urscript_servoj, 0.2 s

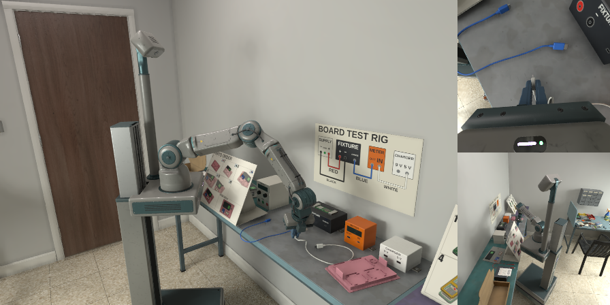R joints 9 71 -37 74 59 74 19, 581 -217 39, -5 43 -90, 99 13 1, 7. Torso joints 599. Base. Camera 343 -1344 701, -2 97 -26, 100 1 -4
servoj([0.1644, 1.2391, -0.6492, 1.2998, 1.0222, 1.2909, 0.3235])
rq_move(239)
set_torso([0.599])
set_base([0.000, 0.000, 0.0000])

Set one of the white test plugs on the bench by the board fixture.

servoj([0.1610, 1.2683, -0.6593, 1.3048, 1.0984, 1.2540, 0.3893])
rq_move(255)
set_base([0.000, 0.000, 0.0004])
